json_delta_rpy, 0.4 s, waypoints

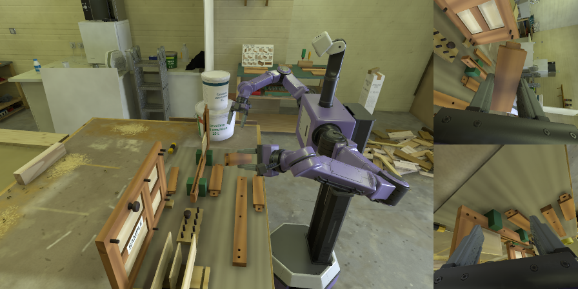R 479 -157 202, 22 50 -84, -88 47 5, 78. L 438 492 393, 78 -52 -35, 6 -49 87, 39. Base. Camera 453 1203 866, 9 -86 -51, -100 -10 0

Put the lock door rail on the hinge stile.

{"right": {"position": {"x": 51.4, "y": 146.3, "z": -54.3}, "rotation": {"roll": -5.0, "pitch": 0.2, "yaw": 19.5}}, "left": {"position": {"x": -0.3, "y": 0.0, "z": 0.3}, "rotation": {"roll": -0.1, "pitch": -0.1, "yaw": -0.1}, "grip": 0.31}, "base": {"forward": 0.2, "left": 0.0, "turn_left": 0.0}}
